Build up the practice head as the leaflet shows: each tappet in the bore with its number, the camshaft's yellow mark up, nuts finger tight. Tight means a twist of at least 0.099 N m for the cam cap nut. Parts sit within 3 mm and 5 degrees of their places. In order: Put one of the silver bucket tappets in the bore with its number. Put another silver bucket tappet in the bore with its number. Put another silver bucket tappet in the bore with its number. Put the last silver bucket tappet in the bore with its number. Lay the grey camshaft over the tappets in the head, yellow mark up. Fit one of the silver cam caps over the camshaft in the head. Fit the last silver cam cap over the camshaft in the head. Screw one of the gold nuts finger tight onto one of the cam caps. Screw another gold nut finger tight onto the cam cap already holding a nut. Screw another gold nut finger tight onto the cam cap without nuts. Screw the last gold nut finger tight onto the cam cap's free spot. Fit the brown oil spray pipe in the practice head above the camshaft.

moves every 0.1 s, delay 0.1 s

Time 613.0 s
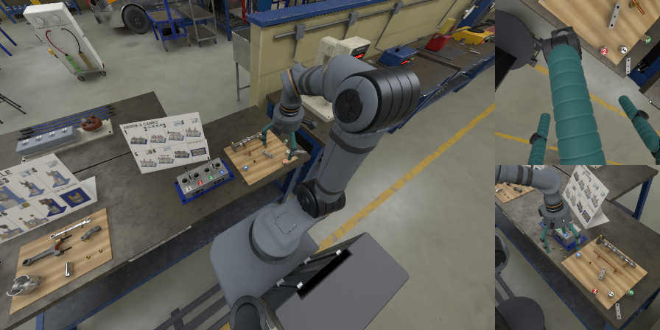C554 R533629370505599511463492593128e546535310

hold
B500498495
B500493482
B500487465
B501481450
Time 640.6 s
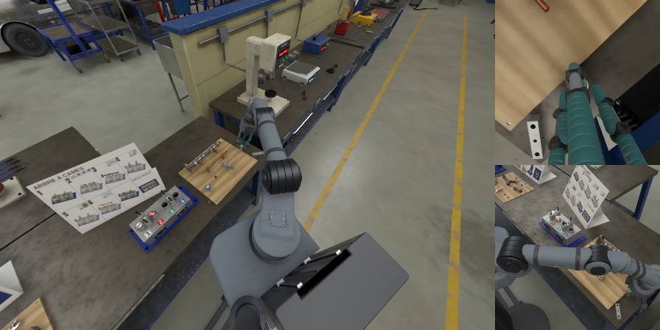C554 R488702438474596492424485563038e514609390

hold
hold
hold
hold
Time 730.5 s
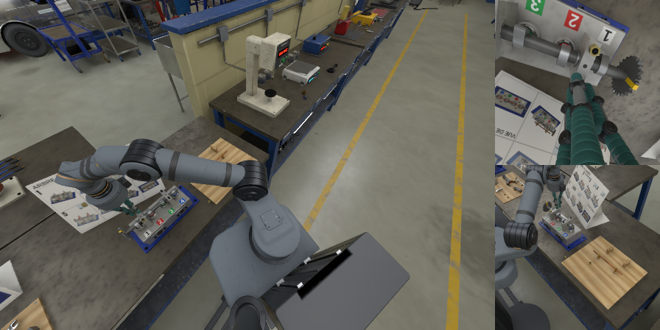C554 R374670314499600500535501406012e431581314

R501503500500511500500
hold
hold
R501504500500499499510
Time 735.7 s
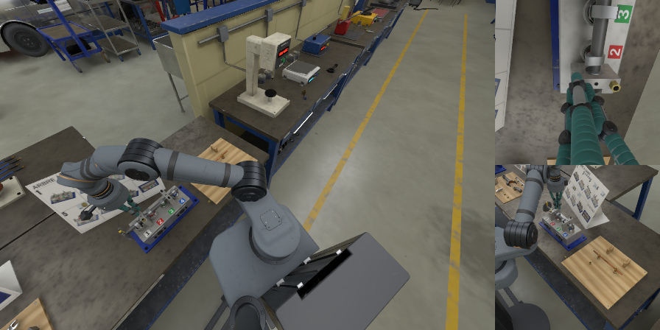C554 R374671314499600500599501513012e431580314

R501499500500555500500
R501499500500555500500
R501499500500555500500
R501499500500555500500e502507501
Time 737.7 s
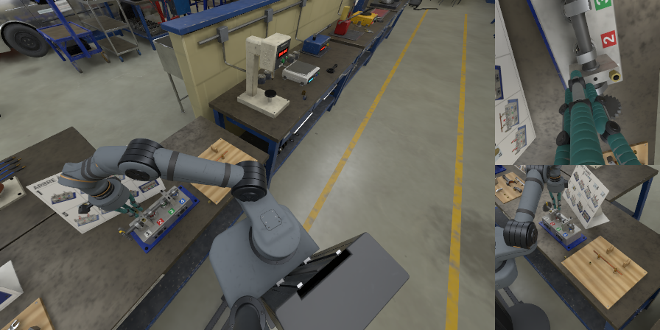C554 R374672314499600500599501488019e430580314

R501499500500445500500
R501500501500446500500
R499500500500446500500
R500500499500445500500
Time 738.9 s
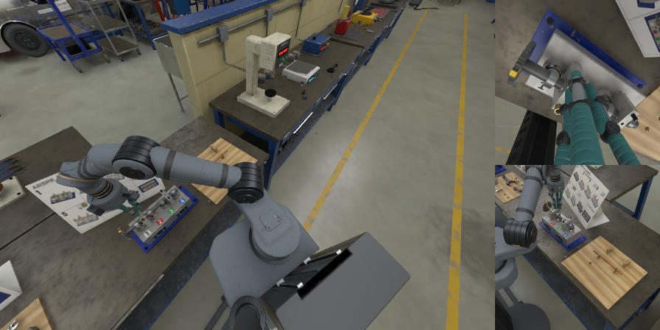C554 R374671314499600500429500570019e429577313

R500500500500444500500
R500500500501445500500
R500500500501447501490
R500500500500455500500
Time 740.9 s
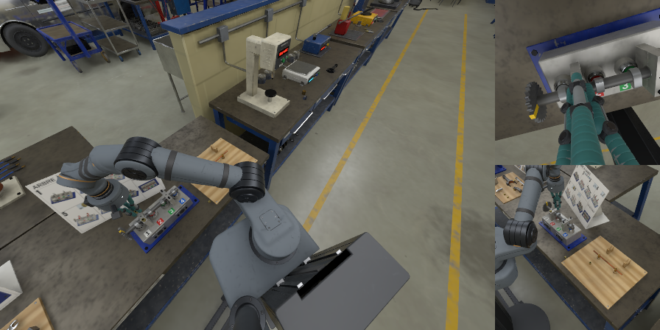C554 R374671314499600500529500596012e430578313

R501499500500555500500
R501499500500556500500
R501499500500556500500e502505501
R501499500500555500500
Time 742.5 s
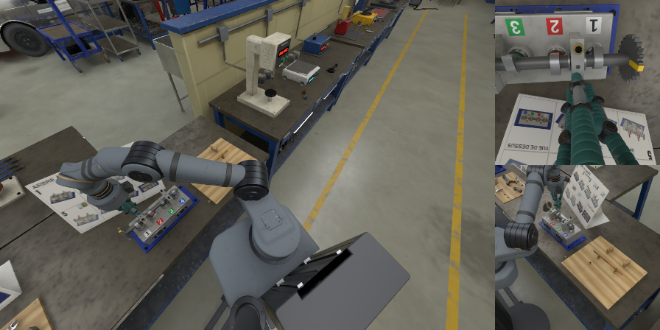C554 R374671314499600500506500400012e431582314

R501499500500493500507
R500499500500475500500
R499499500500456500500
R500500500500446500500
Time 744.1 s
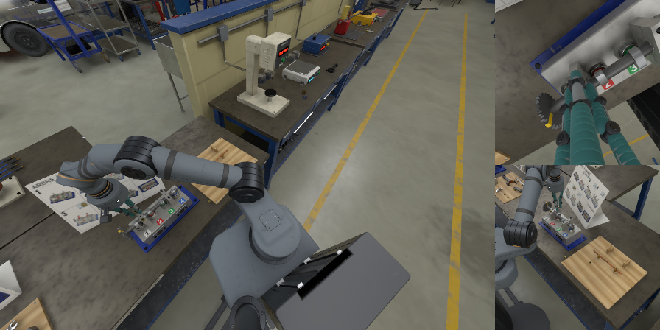C554 R374670314499600500543500590019e430577313

R500500500500445500500
R500500500500445500500e500503501
R500500500501444500500
R500500501501445500500
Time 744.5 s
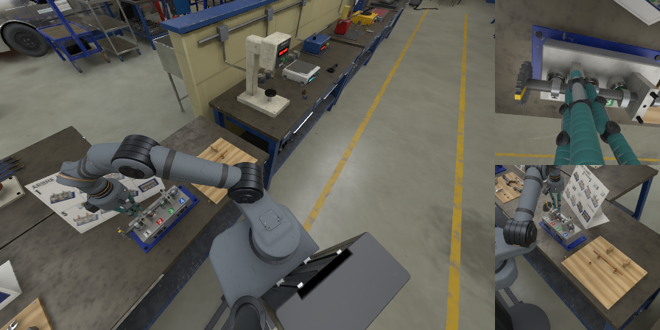C554 R374671314499600500463500593019e430577313

R500500500500445500500
R500500500500445500500
R500500500500445500500
R500500500501446500500
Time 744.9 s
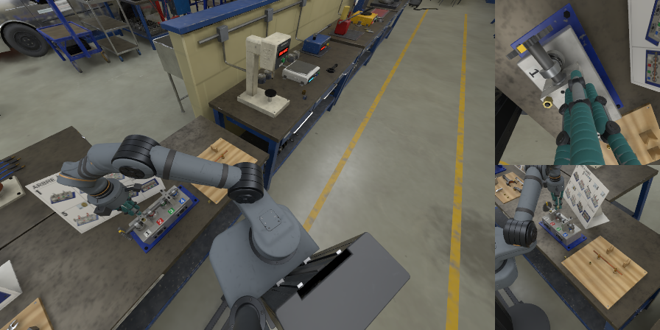C554 R374671314499600500406499535019e430576313

R500500500501447500489
R500500500500454500500
R500500500500466500500
R500500500500494500500
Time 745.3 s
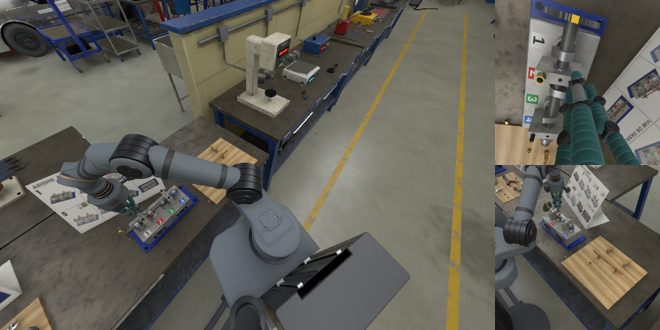C554 R374671315499600500408499460014e429575313

R501500500500521499500
R501500500500540499500e501505501
R501500500500551500495
R501500500500555500504
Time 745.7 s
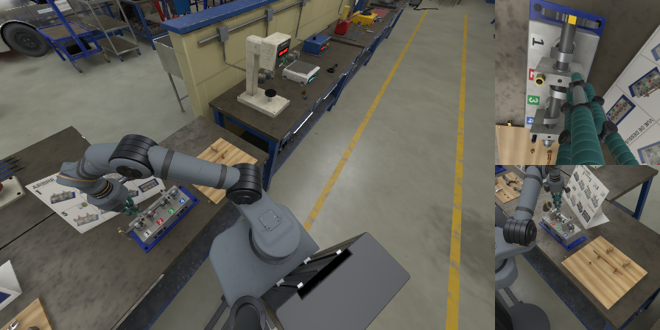C554 R374671314499600500405499470012e429576313

R501500500500556500500
R501499500500555500500
R501499500499555500500
R501499500499555500500
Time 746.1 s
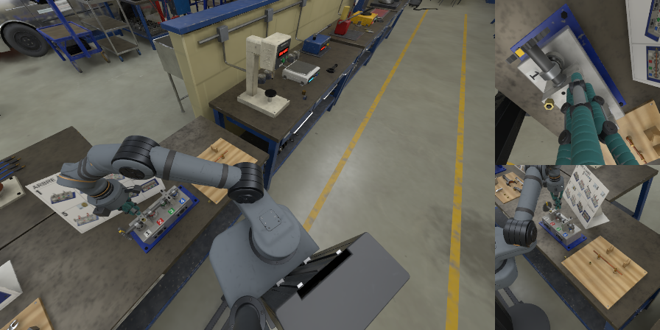C554 R374671314499600501419499558012e430576313

R501499500500555500500
R501499500500556500500
R501499500499556500500e501504502
R501499500499555500500
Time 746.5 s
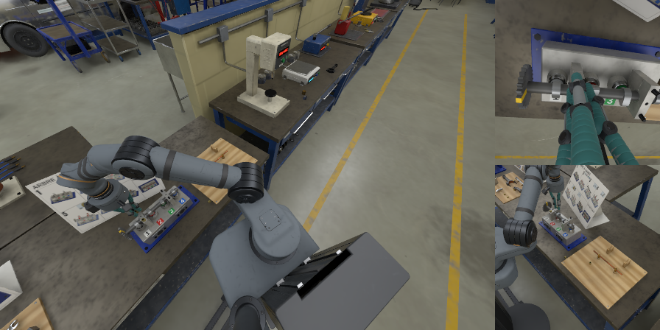C554 R374671314499600501488499599012e430577313

R501499500500555500500
R501499500500555500500
R501499500500556500500
R501499500500556500500
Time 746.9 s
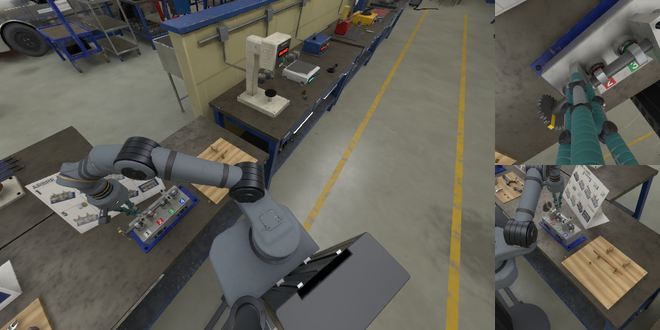C554 R374671314499600500565500576012e430578313

R501499500500556500500e502505501
R501499500500555500500
R501499500500555500500
R501499500500555500500
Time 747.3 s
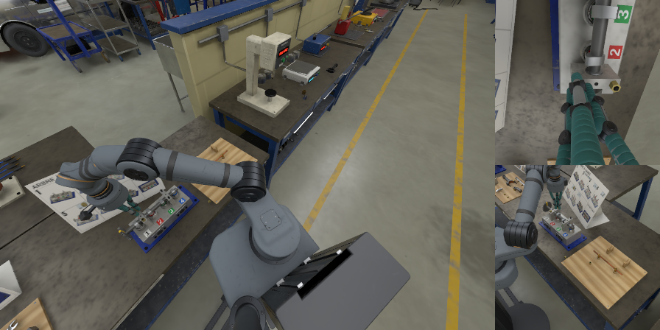C554 R374671314499600500600501503012e431579313

R501499500500555500500
R501499500500555500500
R501499500500556500500
R501499500500555500500e501505501
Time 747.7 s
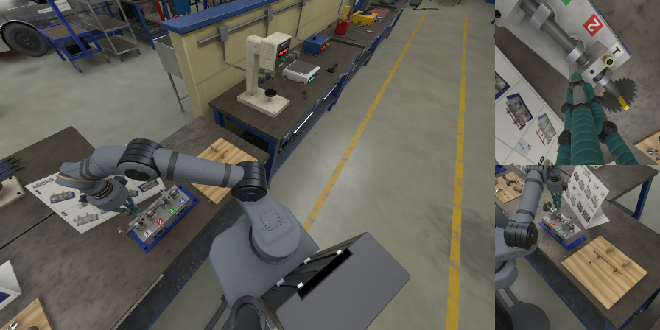C554 R374671314499600500569501428012e431580314

R501499500500551500500
R501499500500532500500
R501499500500512500500
hold
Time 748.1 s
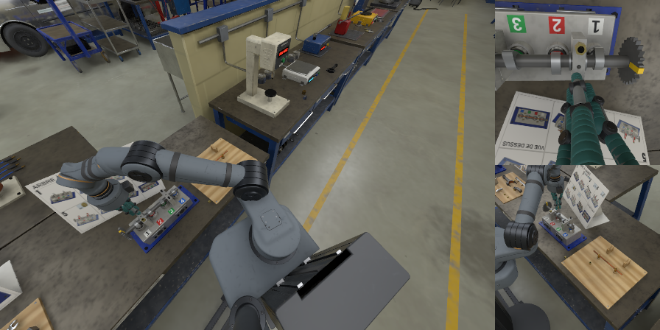C554 R374671314499600500508500400012e431582314

hold
R501499500500498500510
R501499500500494500507
R501499500500475500500
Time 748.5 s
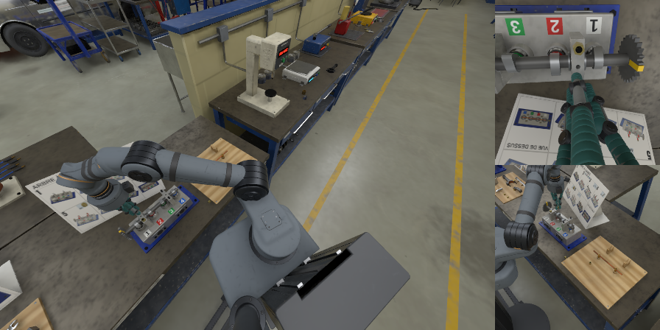C554 R374671314499600500507500400013e431582314

R500500500500456500500
R499500500500447500500
R499500500500444500500
R500500500500445500500
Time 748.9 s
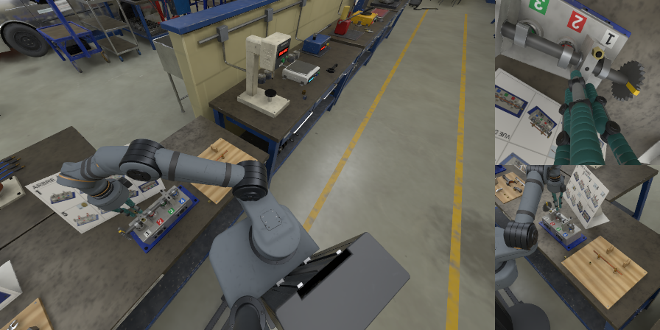C554 R374671314499600500558501419019e431580314

R500500500500445500500
R500500500500445500500e500500500
R500500500500444500500
R500500500500444500500
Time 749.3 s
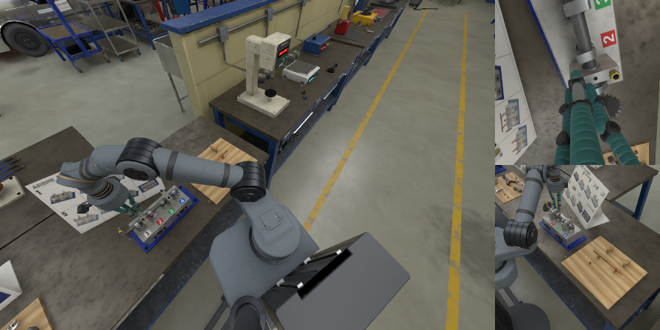C554 R374671314499600500599501488019e430579314

R500500500500445500500
R500500500500445500500
R500500500500445500500
R500499500500446500500
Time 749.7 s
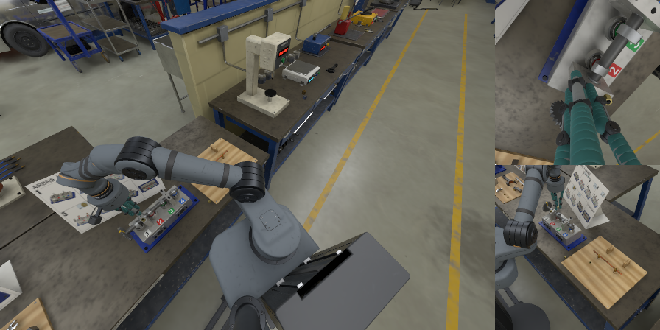C554 R374671314499600500575500566019e430578313

R500500500500445500500
R500500500500445500500e499500500
R500500500500445500500
R500500500500445500500
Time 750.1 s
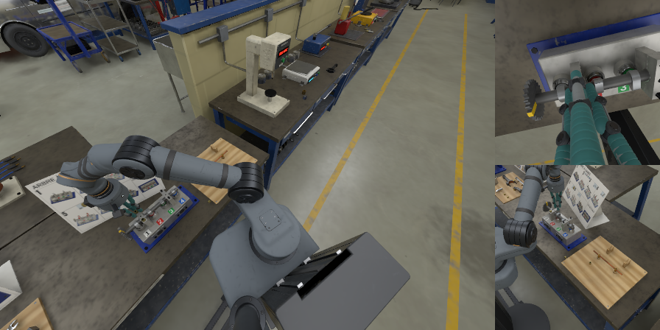C554 R374671314499600500503500600019e430577313

R500500500500446500500
R500500500501445500500
R500500500501444500500
R500500500500445500500e500503501
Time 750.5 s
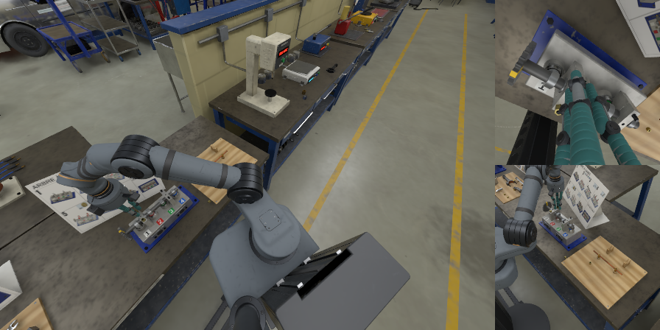C554 R374671314499600500429499570019e429576313

R500500500500445500500
R500500501500446500500
R500500500500447500481
R500500499500454500500
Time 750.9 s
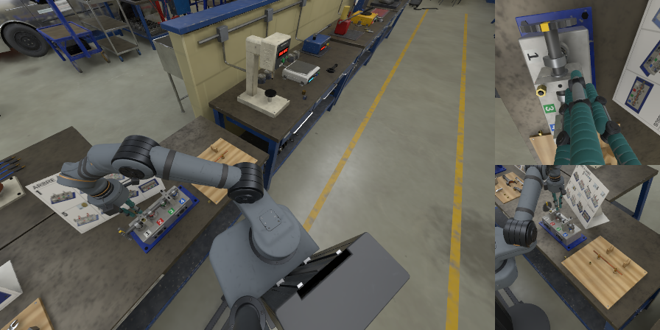C554 R374671314499600500400499505019e429576313

R500500500501467500500
R500500501500494500500
R501500500500521500500
R501500500500540500500
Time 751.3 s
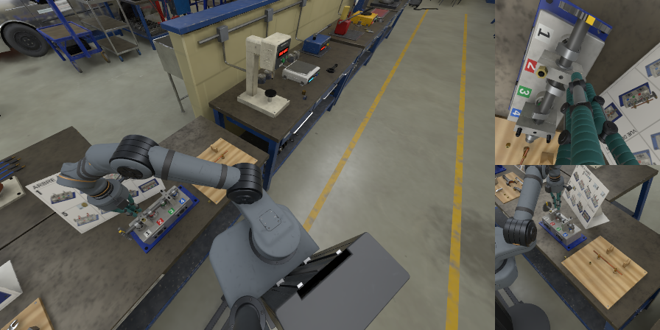C554 R374671314499600500414499450013e429576313

R501500500500550500500
R501500500500554499500
R501499500499554499500e501505502
R501499500499555500500
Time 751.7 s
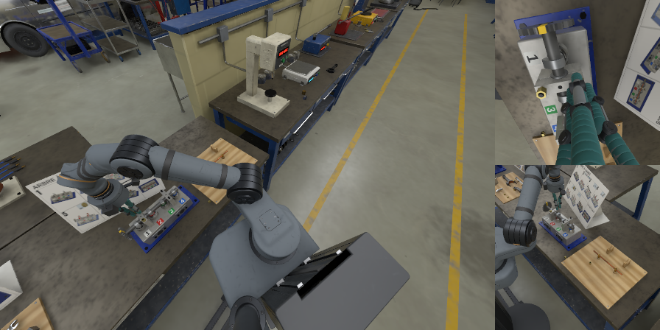C554 R374671314499600500400499509012e429576313

R501499500500554500500
R501499500500554500500
R501499500500554500500
R501499500500555500500
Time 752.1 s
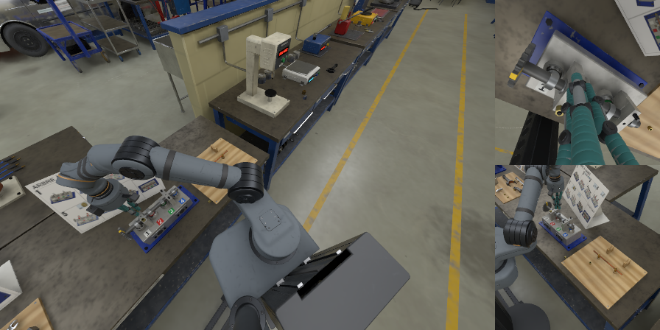C554 R374671314499600500446499584011e430577313

R501499500500555500500
R501499500500554500500
R501499500500555500500e501504501
R501499500500554500500
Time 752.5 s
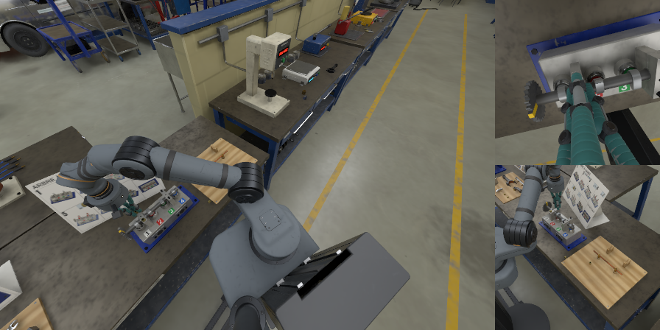C554 R374671314499600500525500597011e430577313

R501499500500554500500
R501499500500554500500
R501499500500554500500
R501499500500554500500
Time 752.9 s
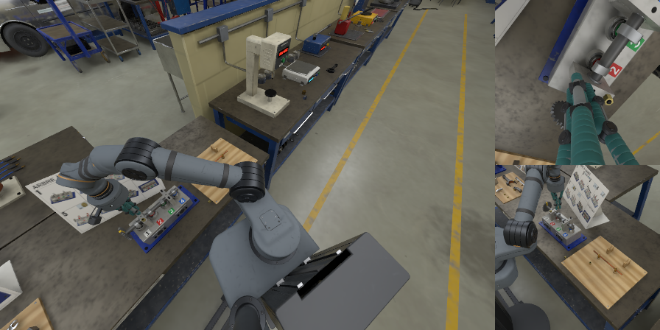C554 R374671314500600500588500548011e430578313

R501499500500554500500
R501499500500554500500e503503501
R501499500500554500500
R501499500500555500500
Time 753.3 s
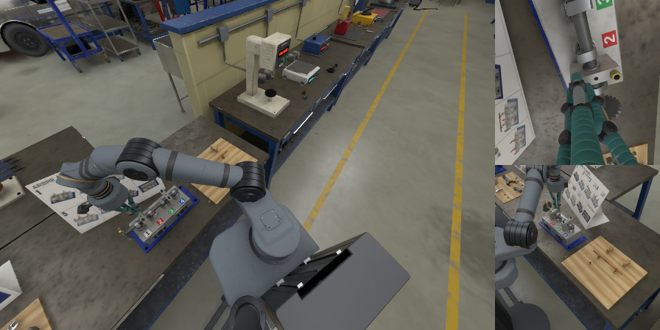C554 R374671314500600500595500469011e431579313

R501499500500555500500
R501499500500554500500
R501499500500552500500e502505501
R501499500500534500500
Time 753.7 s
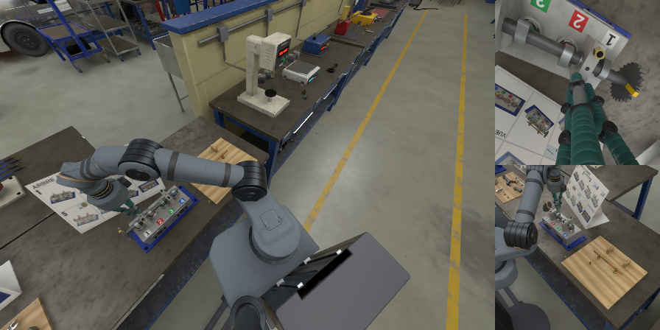C554 R374671314499600500544501410012e431580314

hold
hold
hold
R501499500500501500511
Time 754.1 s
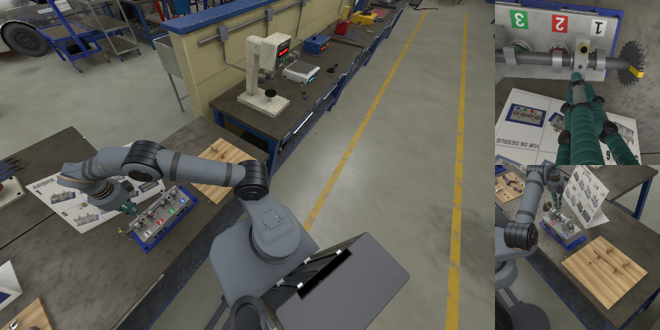C554 R374671314499600500517501401013e432582314

R501498500500500500500
R500499500500499500500
hold
hold
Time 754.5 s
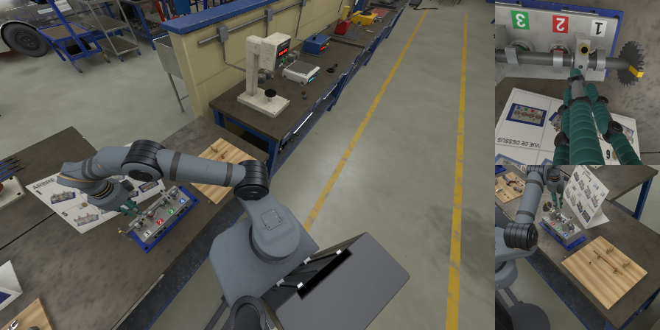C554 R374671314499600500517501402024e431581314

hold
hold
hold
R500487500
R501474501500500500504
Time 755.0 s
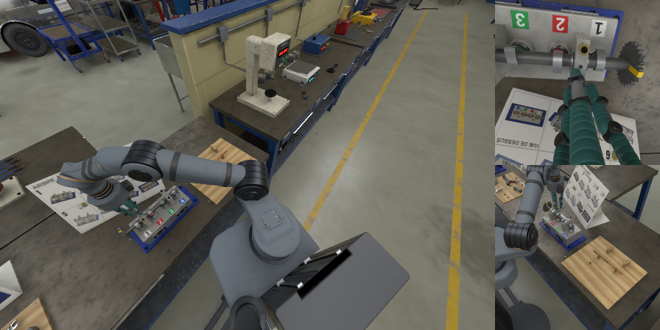C554 R374671314499600500517501402024e431581314

R508467507500499500500
R516469514500494499500
R522482519500478499500
R525497521500461500500
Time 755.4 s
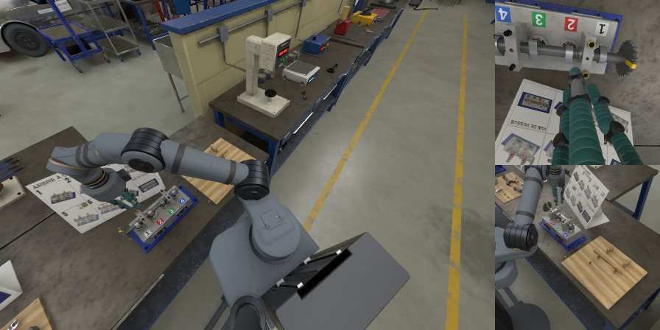C554 R378657319499600500525501403028e436573316

R531508527500452500500
R537512533500451499500
R541514536500451499500
R541514535500452500500
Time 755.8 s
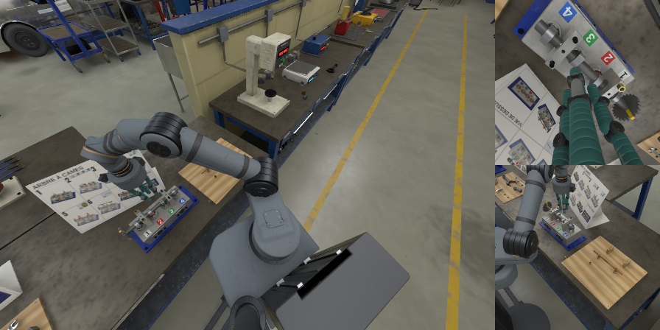C554 R391660329499600501576501435028e447567323

R541514535500452499500e529495520
R540513535500452499500e527498520
R541514535500451499500
R541515536500451499500
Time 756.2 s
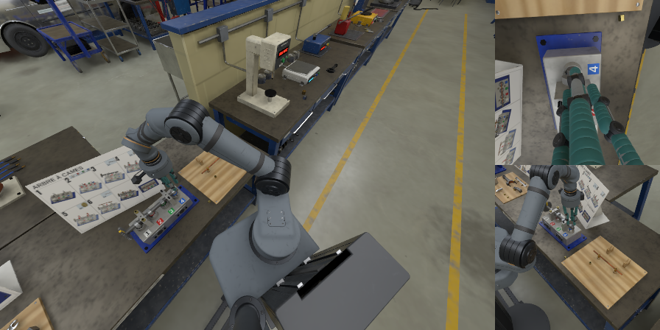C554 R411667346499600501599501512028e460565332

R540514535499452500500
R541514536499451500500
R541514536500451500500
R541514535500451499500
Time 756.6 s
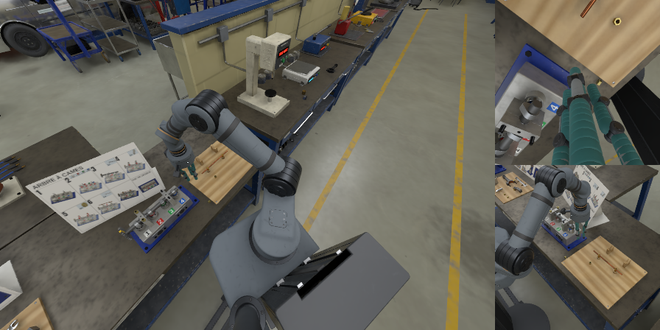C554 R429674362499600500566501575028e470564341

R538513532500453499500
R535514530500455500500
R528519525501465500500
R521525519501476500500e508516514
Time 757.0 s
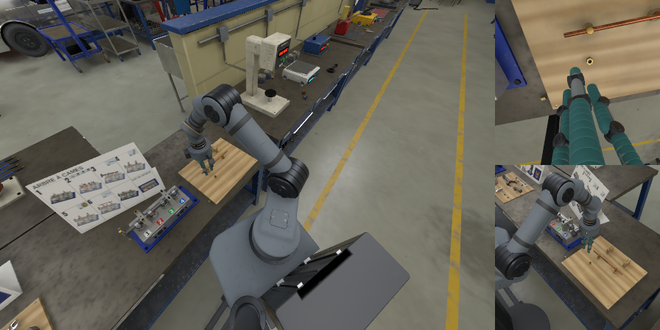C554 R443679374499600500511500599028e479565350

R511527510500488499500e501519510
R504525503500496499500
R501518501
R500509500
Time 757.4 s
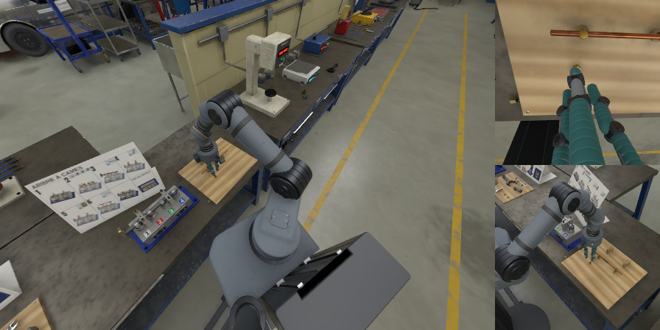C554 R449690379500600500488501599028e480572355

R500503500
hold
hold
R500510500500499501500
R500519500501498501500
